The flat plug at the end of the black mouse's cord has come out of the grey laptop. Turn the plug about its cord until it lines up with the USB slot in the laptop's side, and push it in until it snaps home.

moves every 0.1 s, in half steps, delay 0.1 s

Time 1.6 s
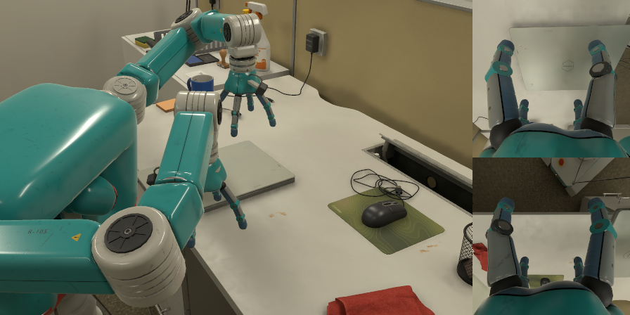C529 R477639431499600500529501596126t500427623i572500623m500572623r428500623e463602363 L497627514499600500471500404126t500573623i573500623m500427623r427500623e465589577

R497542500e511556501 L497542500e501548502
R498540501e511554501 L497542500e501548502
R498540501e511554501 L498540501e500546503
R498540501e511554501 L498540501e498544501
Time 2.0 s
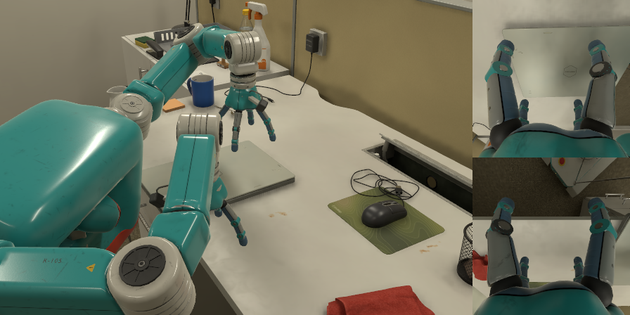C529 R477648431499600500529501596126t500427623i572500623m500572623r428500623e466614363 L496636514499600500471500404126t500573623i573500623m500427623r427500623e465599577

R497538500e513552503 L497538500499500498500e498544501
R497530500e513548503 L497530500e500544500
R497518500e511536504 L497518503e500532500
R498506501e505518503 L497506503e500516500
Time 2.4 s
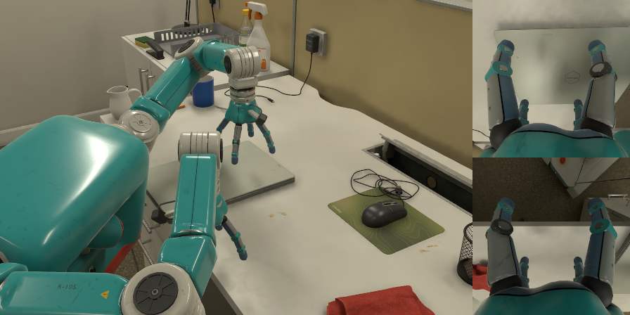C529 R477655431499600500529501596126t500427623i572500623m500572623r428500623e468623363 L496643515500600499471499404126t500573623i573500623m500427623r427500623e465608578

Re501506502
hold
hold
hold
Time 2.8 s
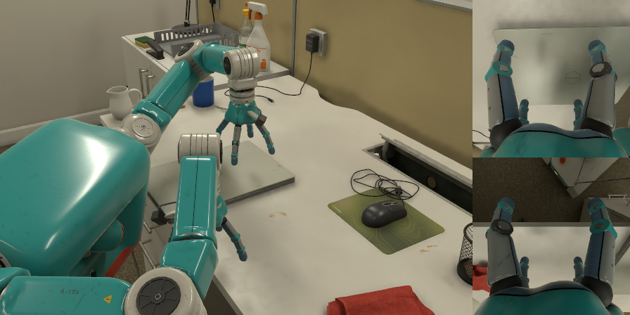C529 R477655431500600500529501596126t500427623i572500623m500572623r428500623e469624364 L496643515500600499471499404126t500573623i573500623m500427623r427500623e465608578

hold
hold
hold
R497498500
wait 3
Li502500499r498500499
Li509500496r491500496
Li514500492r486500493
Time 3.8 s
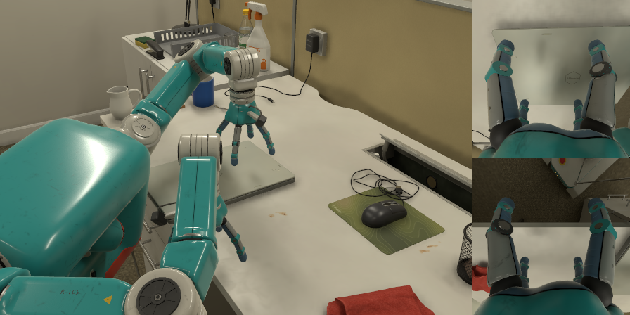C529 R477656431499600500529501596126t500427623i572500623m500572623r428500623e469624364 L496644515500600499471499404126t500573623i574500623m500427623r426500623e465608578

Li515500491r485500491
Li516500488r485500489
Li512500491r488500491
hold
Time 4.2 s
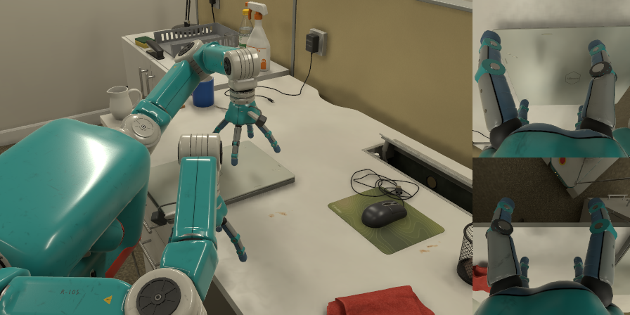C529 R477656431499600500529501596126t500427623i572500623m500572623r428500623e469624364 L496644515500600499471499404126t500573623i591500612m500427623r409500613e465608578

hold
L516498497502508499500t500498500m500502500
L537500495503516500500t500490500m500510500
L556504492506522501500t500488500m500512500e566540473
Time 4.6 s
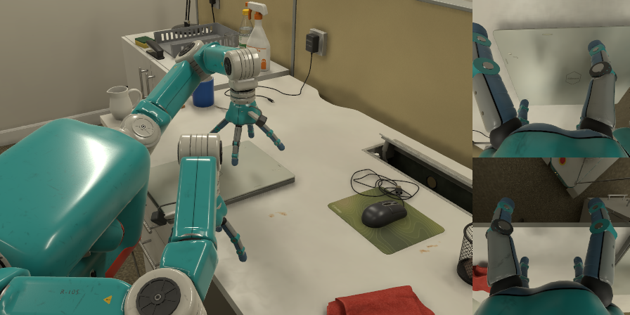C529 R477656431500600500529501596126t500427623i572500623m500572623r428500623e469624364 L499643514500600500467500406126t500571623i596500608m500429623r403500608e470612576

L566506492508528501500t500489500m500511500e563528469
L572506492508532501500t500492500m500511500e554514465
L575506493507532499500t500494500m500511500e547510466
L575506490507532499500t500495500m500511500e542502465
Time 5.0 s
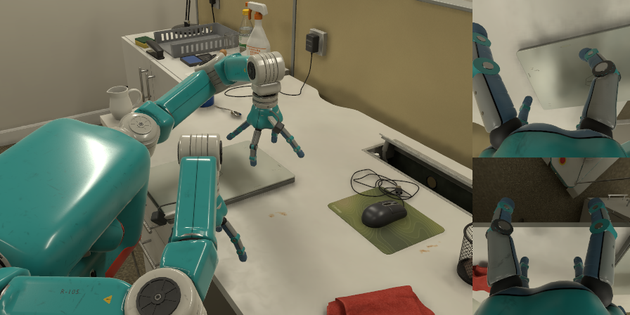C529 R477656431500600500529501596126t500427623i572500623m500572623r428500623e469624364 L513645513500600505448504415101t500558624i596500608m500443624r403500608e482616569

L573504491507532499500t500495500m500511500e537494464
L575504490506532498500t500494500m500511500e533492465
L573504491507532496500t500493500m500511500e532490463
L573506491507532496500t500492500m500512500e529488463
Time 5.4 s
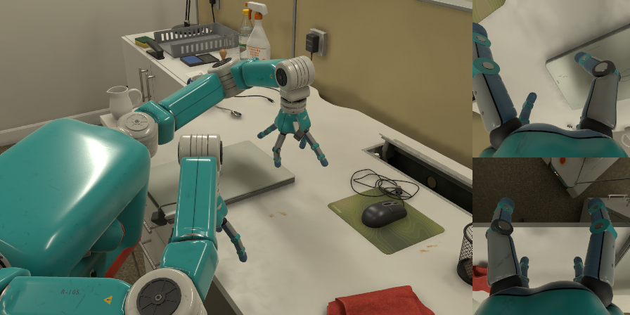C529 R477656431500600500529501596126t500427623i572500623m500572623r428500623e469624364 L530647510502599510429508430081t500551624i596500608m500456624r403500608e490615561

L575506490507532496500t500492500m500512500e526486463
L575504493506532495500t500492500m500513500
L575504493506532495500t500489500m500513500
L575506493506532495500t500488500m500513500
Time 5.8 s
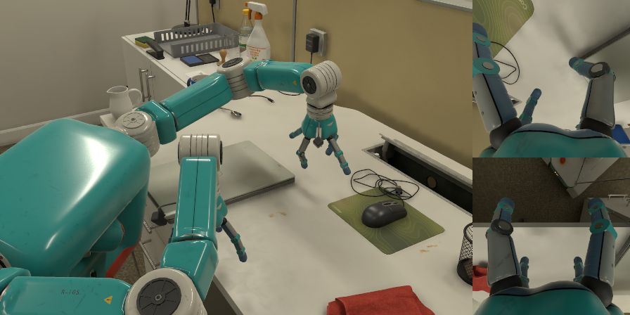C529 R477656431500600500529501596126t500427623i572500623m500572623r428500623e469624364 L546648509508599514415514449058t500541624i596500608m500470624r403500608e496614552

L575504490506534495500t500487499m500513499
L573504491506534495500t500487499m500513499
L572506492506532495500t500487500m500506500
L572508492505532493500t500488500m500505500
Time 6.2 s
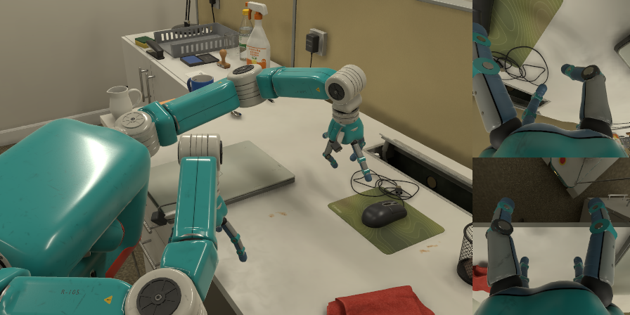C529 R477656431500600500529501596126t500427623i572500623m500572623r428500623e469624364 L563650507514598516406518471028t500525623i596500608m500484623r403500608e502615542

L573510491503532495500t500488500m500504500
L572512492503530495500t500492496i499500501m500515493r501500501
L569514492503526495500t500497500i501500500m500502500r501500500
L562512493t500494497i499500501m500510495
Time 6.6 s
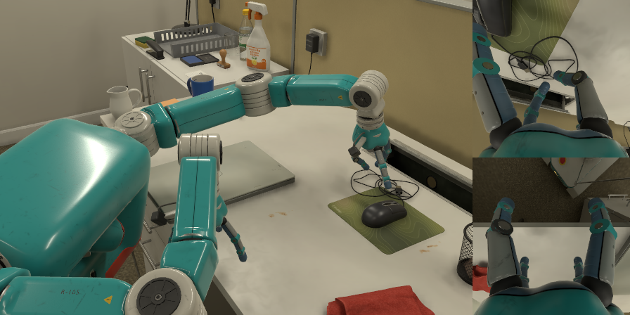C529 R477656431500600500529501596126t500427623i572500623m500572623r428500623e469624364 L579653505521597515403522494006t500512621i596500609m500493621r404500609e507617530

L552512493500504497500t500485492i496500503m500519487r503500502
L537508495t500499500i500500501m500500499r498500498
L523504499t500504503i501500499m500491504
L510500500502500499500r496500497
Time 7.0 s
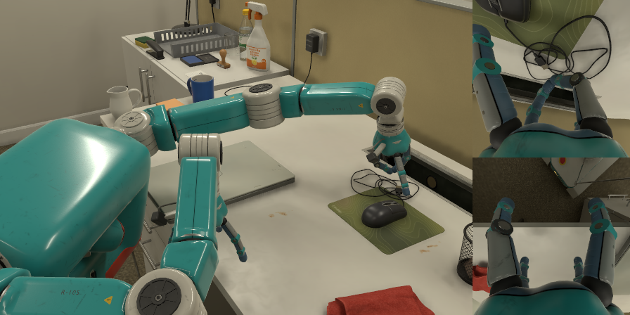C529 R477656431499600500529501596126t500427623i572500623m500572623r428500623e469624364 L589656503523596514403523497000t500508621i594500610m500497619r408500612e509618517

hold
Lm500497502r497500497
hold
hold
